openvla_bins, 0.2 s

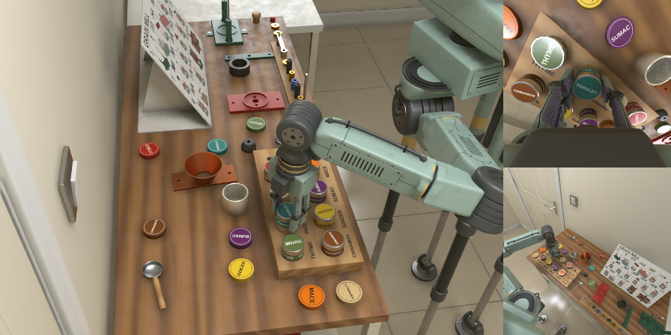R 74 96 1185, -5 70 72, -74 -50 44, 44. Base. Camera 1817, 1 -72 -70

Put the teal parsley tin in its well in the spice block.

128 130 131 124 131 124 75 128 128 128
